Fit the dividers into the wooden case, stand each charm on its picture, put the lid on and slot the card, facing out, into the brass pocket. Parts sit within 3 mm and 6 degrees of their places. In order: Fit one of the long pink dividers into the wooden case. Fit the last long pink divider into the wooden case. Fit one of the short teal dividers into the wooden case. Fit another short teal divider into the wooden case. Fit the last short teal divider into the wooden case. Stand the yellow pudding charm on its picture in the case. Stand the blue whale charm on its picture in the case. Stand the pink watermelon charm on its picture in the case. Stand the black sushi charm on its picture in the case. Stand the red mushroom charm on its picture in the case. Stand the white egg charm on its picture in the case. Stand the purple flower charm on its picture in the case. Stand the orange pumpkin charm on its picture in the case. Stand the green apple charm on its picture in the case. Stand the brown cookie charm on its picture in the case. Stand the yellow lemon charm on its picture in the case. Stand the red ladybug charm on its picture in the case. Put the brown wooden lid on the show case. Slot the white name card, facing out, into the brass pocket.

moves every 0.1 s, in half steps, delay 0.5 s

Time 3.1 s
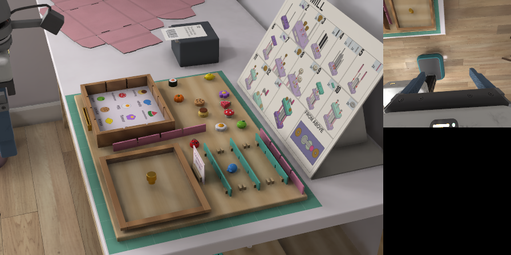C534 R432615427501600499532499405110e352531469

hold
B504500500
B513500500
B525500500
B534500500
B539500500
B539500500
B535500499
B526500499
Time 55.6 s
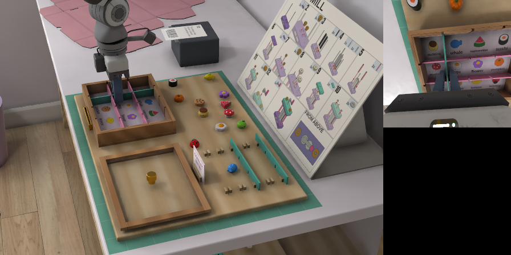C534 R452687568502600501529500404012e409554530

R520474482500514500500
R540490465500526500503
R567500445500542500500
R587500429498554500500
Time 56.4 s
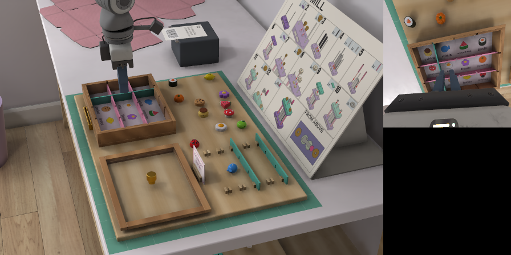C534 R458678562502600501515501401012e407550525

R599502417498562500500
R599500417498562500500
R599500417500564500500
R597500419500562498500
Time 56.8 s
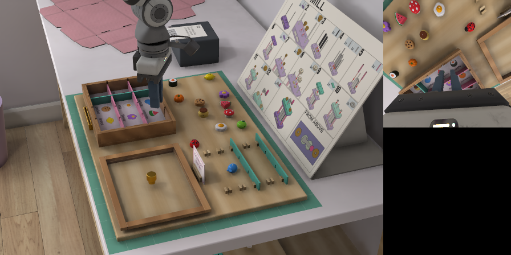C534 R479678545501600500470500405015e418554517

R593500423500558498500
R583500431500552500500
R559508451500538500500
R534518472498522498500
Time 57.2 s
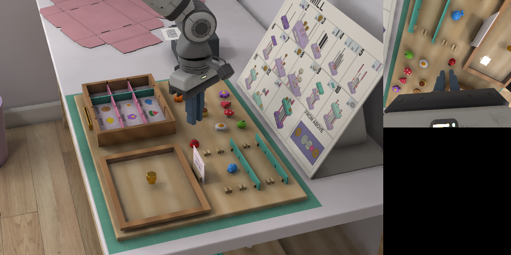C534 R501678527500600500429499429010e429561508

R514516488498510498500
R504510496
R500506500
hold
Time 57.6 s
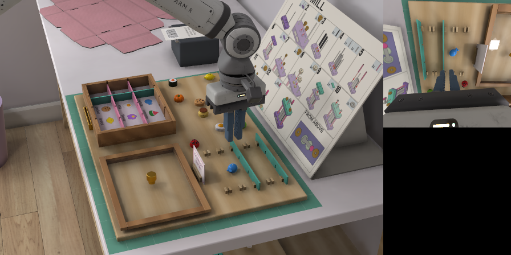C534 R520678511499600500407499464010e440572499

hold
R498500500
hold
hold
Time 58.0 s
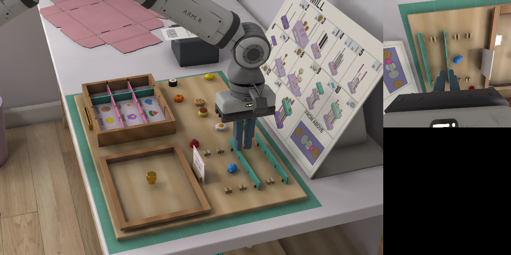C534 R523681509500600500404500471010e443577497

hold
R500502496
R500506494
R500508492
R500506492
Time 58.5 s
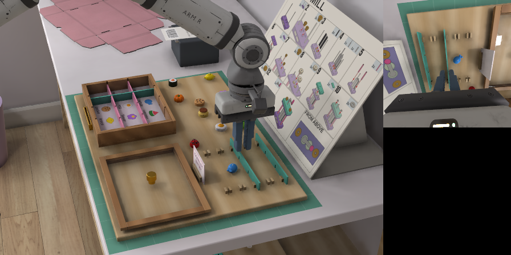C534 R523682509500600500404500471010e443577498

R500506490
R500508492
R500510496
R500510500
R500510500
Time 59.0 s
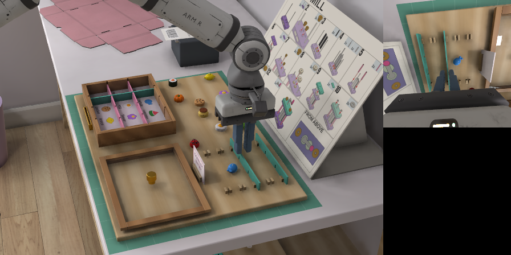C534 R523683508500600500404500471010e444577497

R500510500
R500512500
R500510500
R500506500
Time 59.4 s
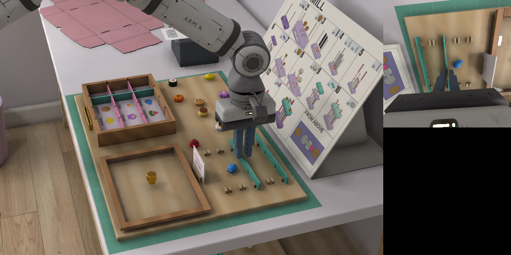C534 R523684507500600500404500471010e444578496

R500502500
R500500500500500500490
hold
hold
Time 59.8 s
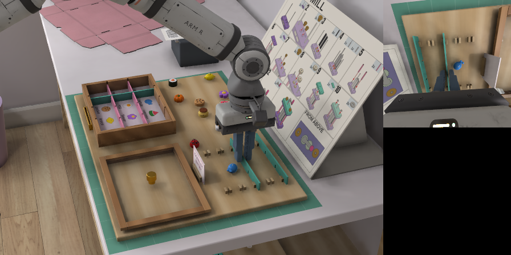C534 R523687507500600500404500471010e445579497

hold
R500500500
hold
hold
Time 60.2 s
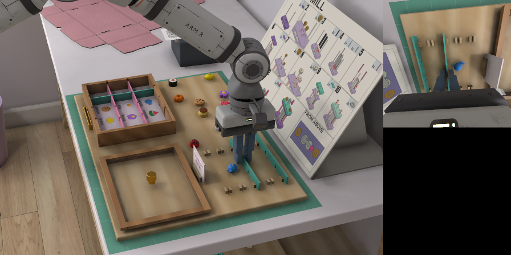C534 R523688507500600500404500471010e445580497

R500484500
R498464500
R494442506502494500500
R482430514502488500500
R456448531502472500500
R429476551502454502500
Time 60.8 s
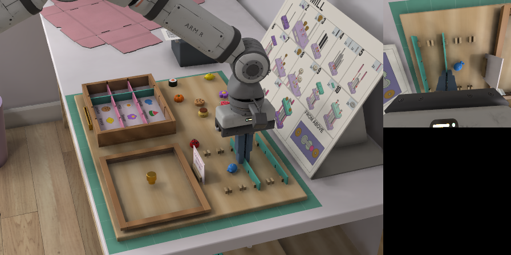C534 R523688507500600500404500471002e445580497

R411492565502440502500
R403498571502434502500
R397498575502432504500
R397498575502432504500
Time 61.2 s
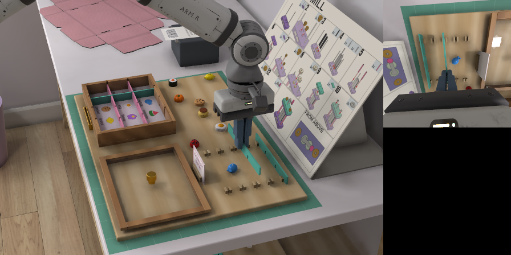C534 R521677508500600501406500467002e441573497

R397500573502432504500
R397500573502432504500
R399498575502434504500
R399498573502434506500
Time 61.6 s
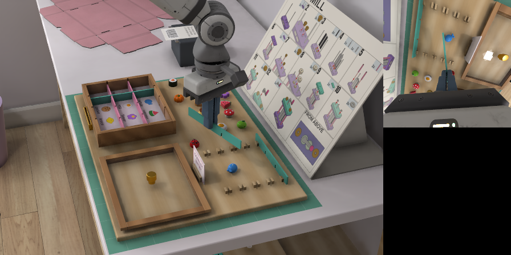C534 R506674519499600501423500436002e431561503

R403500569502436506500
R413500561500442504500
R439498543500460502500
R466500526500478502500
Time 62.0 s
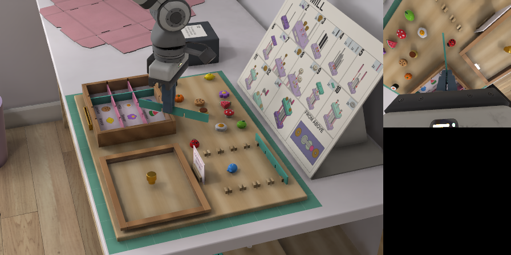C534 R481674537496600501471500404002e420553510

R486506510502490502500
R496512502
R500510500
R500508500
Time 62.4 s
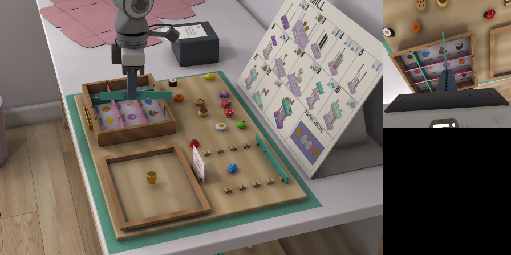C534 R460674551494600498518499402002e410549518

hold
R500502498
hold
hold
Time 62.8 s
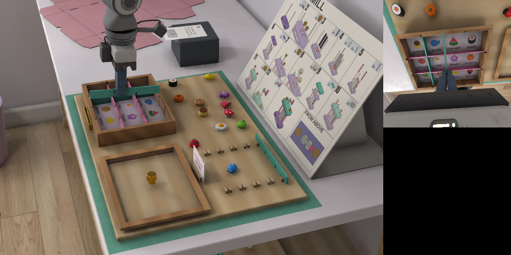C534 R456675555493600498528500404002e408549520

hold
R500502500500500500504
R500506500500500498500
R500510500
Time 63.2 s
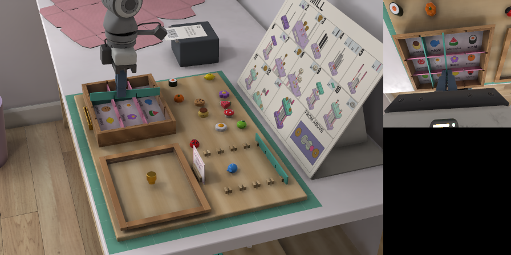C534 R456676555493600498528500404002e409549520

R500508502
hold
R498502504
R498502506500498502500
hold
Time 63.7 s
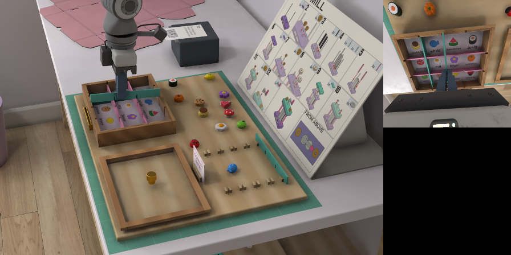C534 R456677555494600498528500404003e409549521

R500502504
R500504502
R500506502500500498500
R502506500502502496500
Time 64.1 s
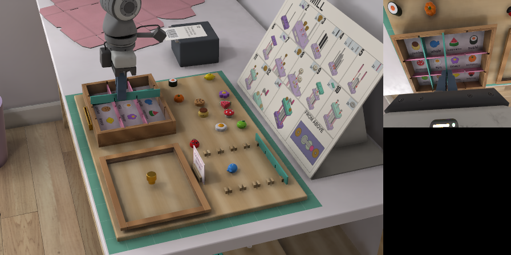C534 R455678555494600498528500404003e409550521

R504506498502502494500
R504504498502502494500
R504502498502500494500
R504502496500498494500
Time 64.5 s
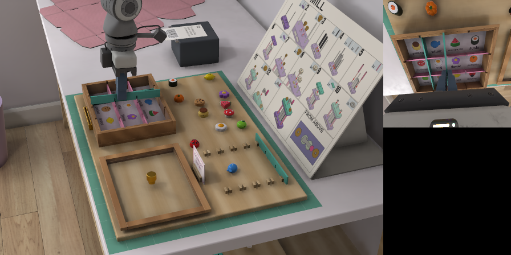C534 R456679556494600498528500404003e410550522

R504502494500496496500
R504504494500496496500
R504502496500496496500
R504502496500496498500
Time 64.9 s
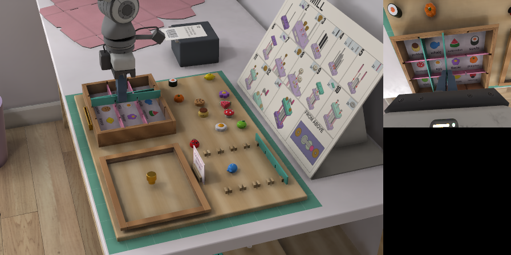C534 R456680556497600499527500404003e409550522

R502502498500498498500
R502502500500500498500
R502502504500502498500
R500502506500504498500
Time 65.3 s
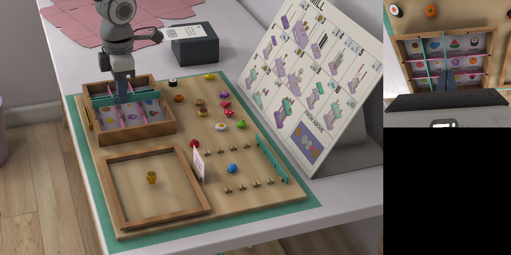C534 R456680555500600500529500404003e409550521

R500502506500504500500
R500504504500502500500
R500506500502500498500
hold
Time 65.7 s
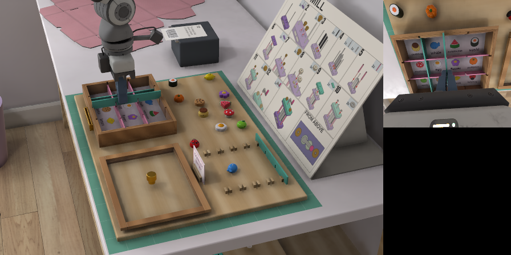C534 R456680555501600500530500404003e409549521

R500502498500500500500
hold
hold
R498500500500500500490
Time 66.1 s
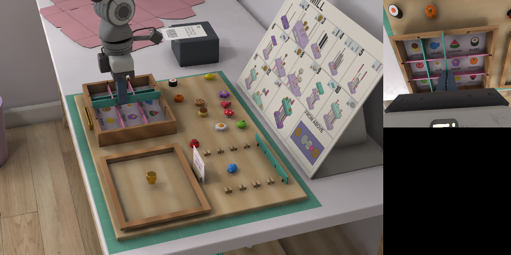C534 R456681555501600500528500404003e409550522

R498504500
R500508500
R500512500
R500512500
R500510500
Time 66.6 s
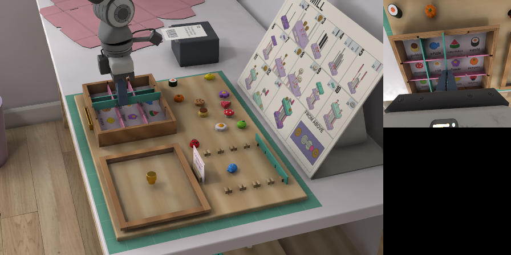C534 R456682555502600500529500404003e409550522

R500510500
R500512500
R500512500
R500508500
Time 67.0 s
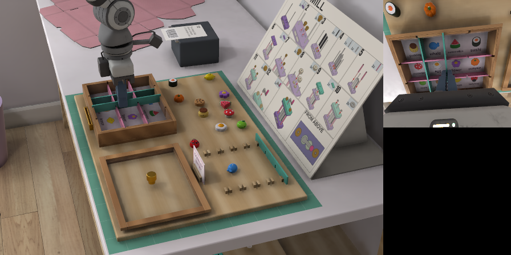C534 R456684555502600500528500404002e410551522

hold
R500504498500500498510
hold
hold
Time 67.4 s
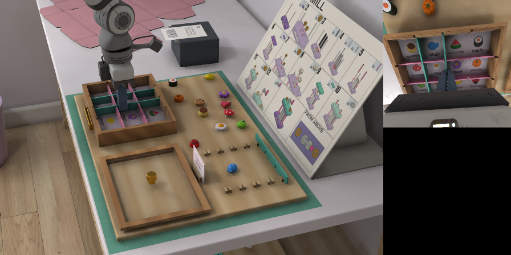C534 R456686555502600500528500404002e411552523

hold
hold
hold
hold
hold
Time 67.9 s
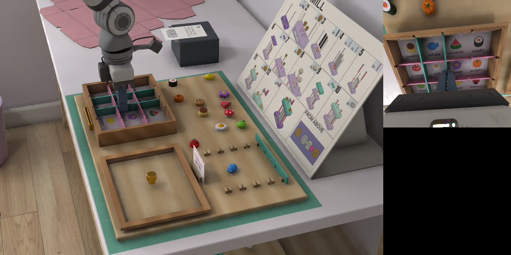C534 R456686555502600500529500404002e411552524

R498484500
R500468500
R500458500
R506458498500502500500
R524474488500514500500
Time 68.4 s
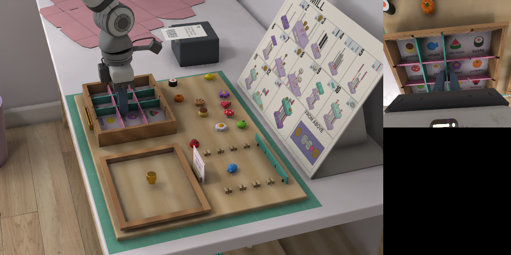C534 R456687555502600500529500404012e412552524

R546492475500526502500
R577500461500542502500
R599500449500554500500
R609500441500562500500
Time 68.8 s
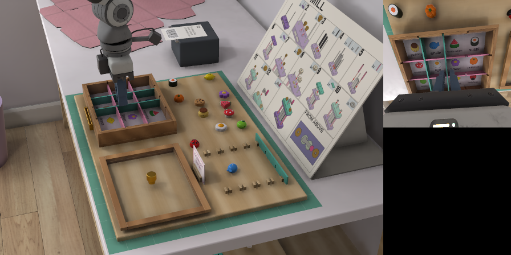C534 R456680555502600500528500404012e409550522

R611500439498564500500
R613500441498562500500
R611500441500562500500
R611500439500564500500
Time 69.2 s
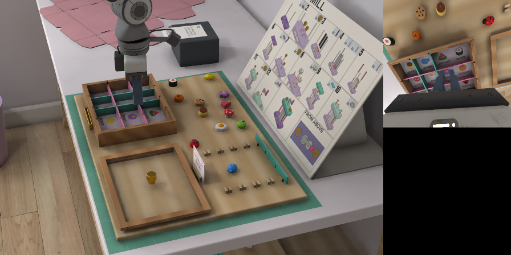C534 R469678549501600500504500400012e412550518

R613500439500564500500
R613502441500562498500
R611502443500562498500
R605500445500558498500
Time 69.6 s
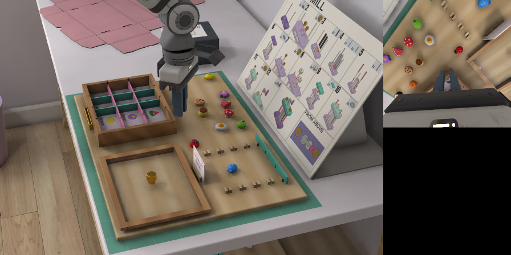C534 R493678536500600499459500409012e425558512

R595502451500552500500
R566510465500538500500
R538516480500522498500
R516514492
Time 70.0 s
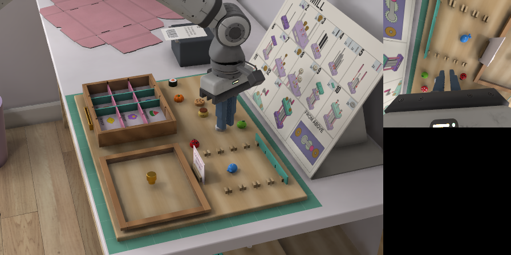C534 R518678523500600500421500438012e438571505

R506510498498502498500
hold
R500502502500500500500
hold
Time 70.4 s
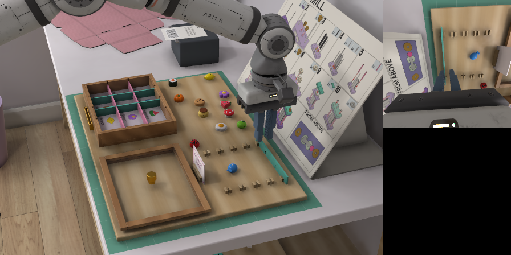C534 R535680514499600500405499468012e449588500

hold
R502508490
R506518484
R504526486
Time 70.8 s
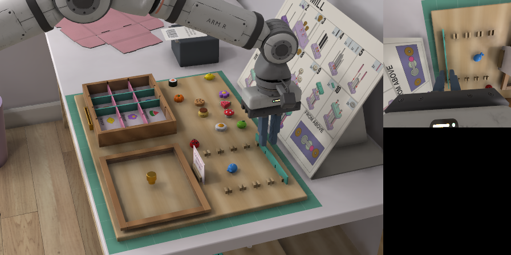C534 R536682514500600500404500471012e450591500

R502528496
R498522500
R500512500
hold
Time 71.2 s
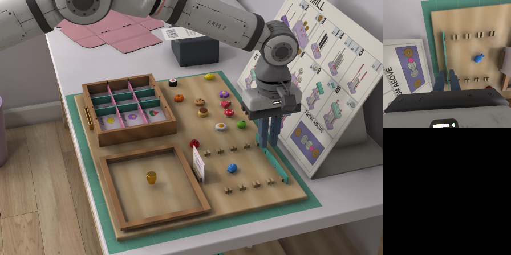C534 R537682513500600500404500471012e451592500

hold
R500498502500500500488
hold
hold
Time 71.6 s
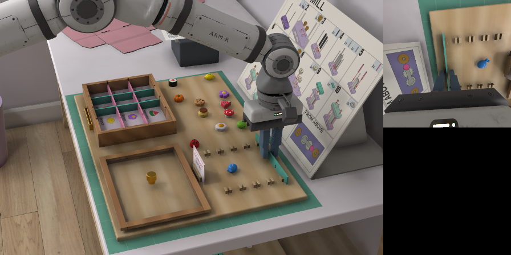C534 R537688511500600500404500471012e452595499

hold
hold
hold
hold
hold
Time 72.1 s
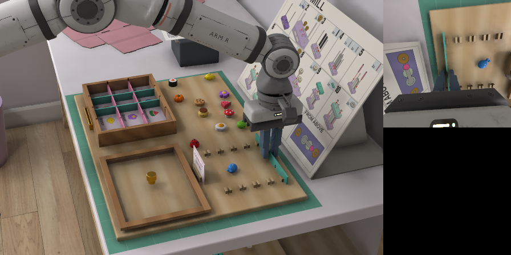C534 R537688511500600500404500471006e452595499

R500484500
R498466500
R492440502500496500500
R478430508502488500500
R450446521502470500500
R420474533502454502500
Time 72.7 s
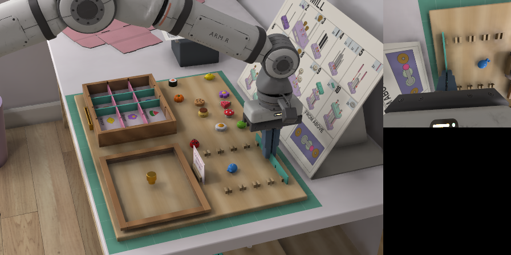C534 R537688511500600500404500471002e452595499

R399492543502442502500
R387498547504436502500
R381498546504432504500
R379498548502432504500
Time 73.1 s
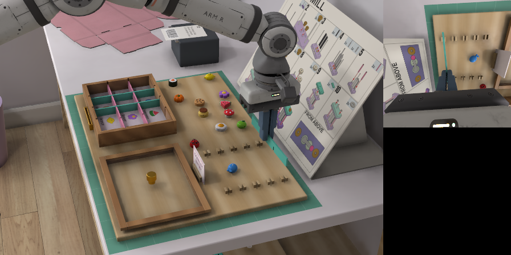C534 R534676513500600501407500464002e449587499

R381500548502432504500
R381500548502432504500
R381500546502432504500
R383500547500432506500
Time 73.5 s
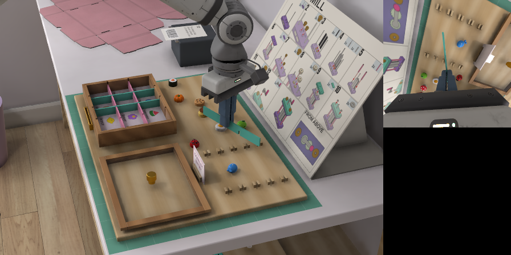C534 R515674521499600502427501432002e437569503

R389498545500436506500
R401498539500444504500
R430500527500460502500
R460500515500476502500
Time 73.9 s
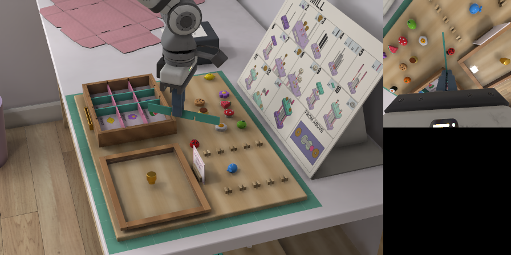C534 R486674532496600501476500403002e424556507

R484506508500490502500
R494510502
R500510500
R502508498500500500500
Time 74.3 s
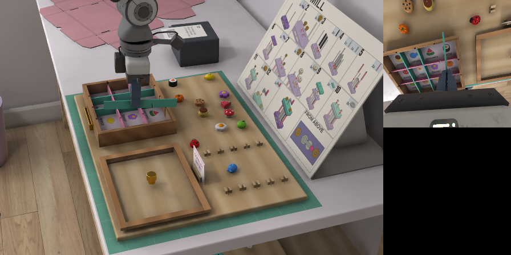C534 R463674541494600498521500402002e412548512

hold
R500502500
hold
hold
